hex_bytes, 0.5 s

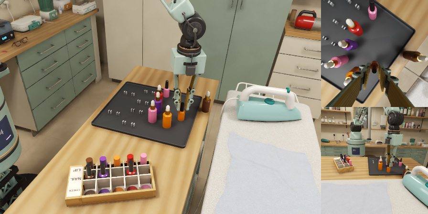R 122 642 926, 0 100 0, 99 0 16, 27. Camera 729, 2 58 81, 100 -4 0

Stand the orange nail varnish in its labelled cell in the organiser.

800800804800800800F1D
